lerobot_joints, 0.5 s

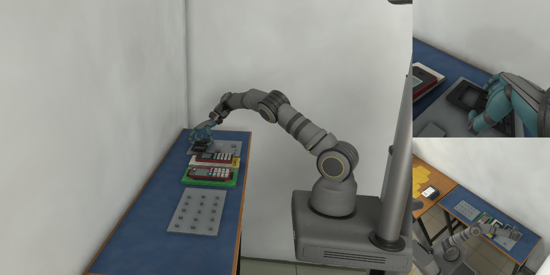R joints 25 54 -39 61 77 80 -62, 536 -270 14, -1 45 -89, 100 2 0, 34, tips 13 7 93, 13 70 93, 5 37 58. Torso joints 400. Base. Camera 277 1026 538, 17 -92 -35, -98 -18 0
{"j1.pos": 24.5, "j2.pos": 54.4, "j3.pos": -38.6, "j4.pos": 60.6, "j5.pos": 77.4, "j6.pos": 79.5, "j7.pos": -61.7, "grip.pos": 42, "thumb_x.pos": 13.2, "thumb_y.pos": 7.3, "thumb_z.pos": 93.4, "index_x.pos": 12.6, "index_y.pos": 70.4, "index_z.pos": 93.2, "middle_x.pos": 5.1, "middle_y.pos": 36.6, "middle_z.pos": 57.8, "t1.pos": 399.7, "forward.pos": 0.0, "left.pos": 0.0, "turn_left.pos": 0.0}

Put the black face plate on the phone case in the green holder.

{"j1.pos": 22.0, "j2.pos": 48.6, "j3.pos": -39.7, "j4.pos": 69.7, "j5.pos": 75.9, "j6.pos": 79.1, "j7.pos": -65.1, "grip.pos": 23, "thumb_x.pos": 13.0, "thumb_y.pos": 11.7, "thumb_z.pos": 92.8, "index_x.pos": 12.9, "index_y.pos": 65.8, "index_z.pos": 92.3, "middle_x.pos": 5.1, "middle_y.pos": 36.6, "middle_z.pos": 55.7, "t1.pos": 399.7, "forward.pos": 0.0, "left.pos": 0.0, "turn_left.pos": 0.0}
